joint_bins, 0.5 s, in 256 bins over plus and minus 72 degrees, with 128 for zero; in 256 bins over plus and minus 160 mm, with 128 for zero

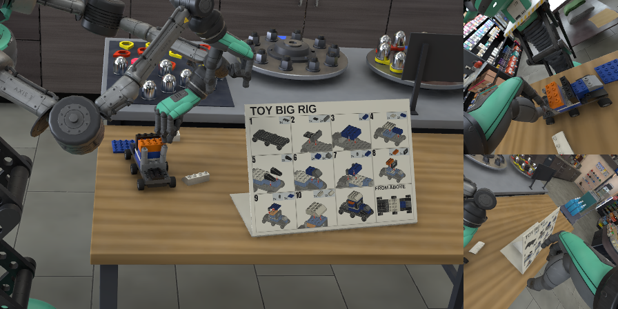R joints 65 27 -32 93 49 -94 12, 581 -132 345, 0 1 -100, 91 41 1, 50, tips 15 2 124, 15 92 125, 6 43 74, -10 40 66, -21 39 60. L joints 76 13 -83 50 109 -104 -122, 470 64 116, -5 -2 -100, 94 34 -6, 0, tips 15 -40 125, 17 -51 126, 6 -44 71, -10 -40 63, -21 -39 57. Torso joints 305. Base. Camera 350 -1650 969, 15 88 -46, 99 -12 8

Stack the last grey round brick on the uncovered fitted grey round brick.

128 128 128 128 128 128 128 135 128 128 128 128 128 128 128 128 128 128 128 128 128 128 128 127 125 127 123 127 128 125 0 128 129 128 128 127 129 128 128 127 127 127 127 128 127 127 128 128 128 128
